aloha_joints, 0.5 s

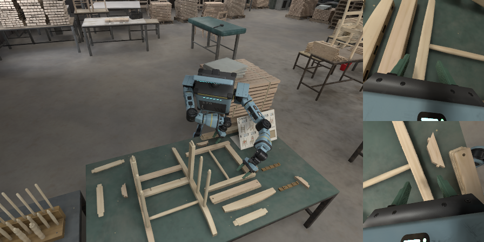R joints 109 -15 -95 83 69 -110 -21, 398 94 685, 14 -36 -92, -88 -47 5, 68. L joints 91 44 -55 58 -80 57 -58, 699 341 665, 41 -54 -73, -80 -60 0, 68. Torso joints 259. Base. Camera 1773 164 1917, -76 -22 -61, -28 96 1
[1.583, 0.768, -0.956, 1.011, -1.401, 0.989, -1.011, 0.62, 1.899, -0.257, -1.660, 1.449, 1.196, -1.912, -0.359, 0.62, 0.259, 0.000, 0.000, 0.000]

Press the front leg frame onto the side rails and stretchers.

[1.583, 0.768, -0.956, 1.011, -1.400, 0.989, -1.010, 0.62, 1.911, -0.290, -1.741, 1.452, 1.108, -1.857, -0.461, 0.62, 0.259, 0.000, 0.000, 0.000]
